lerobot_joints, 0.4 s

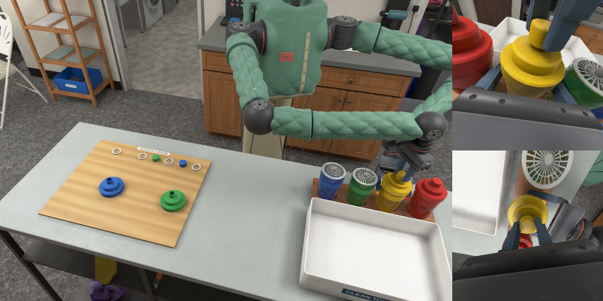R joints 87 9 -82 81 -95 96 -23, 813 174 200, 0 0 -100, -100 -8 0, 31. L joints 90 55 -113 120 -5 -39 -83, 813 175 117, 85 -39 -34, -42 -91 0, 92. Torso joints 740. Base. Camera 1441 -554 987, -73 14 -67, 18 98 1
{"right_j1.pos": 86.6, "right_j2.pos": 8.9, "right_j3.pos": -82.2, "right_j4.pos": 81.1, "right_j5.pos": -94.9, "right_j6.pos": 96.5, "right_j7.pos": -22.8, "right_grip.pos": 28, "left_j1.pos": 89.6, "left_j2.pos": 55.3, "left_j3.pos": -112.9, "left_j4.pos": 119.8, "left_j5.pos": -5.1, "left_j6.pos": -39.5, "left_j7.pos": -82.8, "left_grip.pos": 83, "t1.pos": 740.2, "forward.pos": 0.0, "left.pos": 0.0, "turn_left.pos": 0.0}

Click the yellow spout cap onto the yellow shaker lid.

{"right_j1.pos": 85.6, "right_j2.pos": 8.8, "right_j3.pos": -82.8, "right_j4.pos": 80.7, "right_j5.pos": -95.6, "right_j6.pos": 95.6, "right_j7.pos": -23.1, "right_grip.pos": 0, "left_j1.pos": 89.6, "left_j2.pos": 55.2, "left_j3.pos": -112.9, "left_j4.pos": 119.5, "left_j5.pos": -5.0, "left_j6.pos": -39.3, "left_j7.pos": -82.8, "left_grip.pos": 83, "t1.pos": 739.8, "forward.pos": 0.0, "left.pos": 0.1, "turn_left.pos": 0.0}
